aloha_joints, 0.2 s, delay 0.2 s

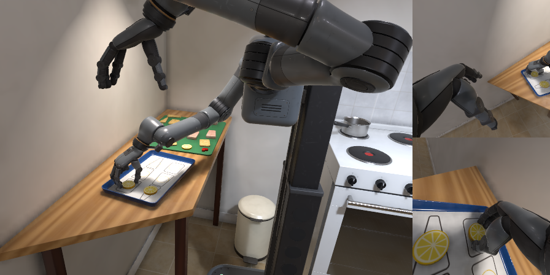R joints 27 13 -58 87 11 -56 32, 524 94 22, 0 1 -100, 81 59 0, 42, tips 17 16 123, 26 75 125, 6 73 125, -13 42 58. L joints 98 144 -78 129 -69 70 -172, 361 365 465, -1 0 -100, -100 0 1, 96, tips 17 13 122, 29 -106 123, 6 -107 125, -18 -107 121. Torso joints 812. Base. Camera 127 940 603, 12 -91 -40, -99 -15 5
[1.719, 2.517, -1.357, 2.244, -1.204, 1.226, -3.008, 1.00, 0.017, 0.013, 0.122, 0.029, -0.106, 0.123, 0.006, -0.107, 0.125, -0.018, -0.107, 0.121, 0.477, 0.221, -1.010, 1.510, 0.197, -0.984, 0.556, 0.43, 0.017, 0.016, 0.123, 0.026, 0.075, 0.125, 0.006, 0.073, 0.125, -0.013, 0.042, 0.058, 0.812, 0.000, 0.000, 0.000]

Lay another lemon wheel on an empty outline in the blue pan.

[1.718, 2.517, -1.359, 2.244, -1.204, 1.224, -3.008, 1.00, 0.017, 0.013, 0.122, 0.029, -0.106, 0.123, 0.006, -0.107, 0.125, -0.018, -0.107, 0.121, 0.486, 0.235, -1.027, 1.509, 0.205, -0.969, 0.575, 0.28, 0.017, 0.018, 0.123, 0.026, 0.074, 0.125, 0.006, 0.072, 0.125, -0.013, 0.042, 0.058, 0.812, 0.000, 0.000, 0.000]
